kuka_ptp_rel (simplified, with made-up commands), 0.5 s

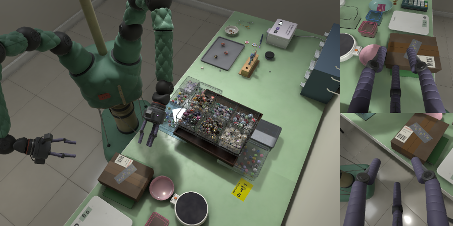R joints 19 37 10 82 37 67 24, 580 -173 176, 4 82 -57, 88 25 41, 59. L joints 12 7 44 93 113 31 51, 630 142 195, 74 -51 -44, -31 -84 45, 40. Torso joints 168. Camera 1180 178 1144, -58 8 -81, 22 97 -6

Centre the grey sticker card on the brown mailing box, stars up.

L: PTP_REL {A1 0.20, A2 -0.70, A3 -0.72, A4 0.79, A5 -1.25, A6 -0.10, A7 1.26}
L: GRIP(39.9)
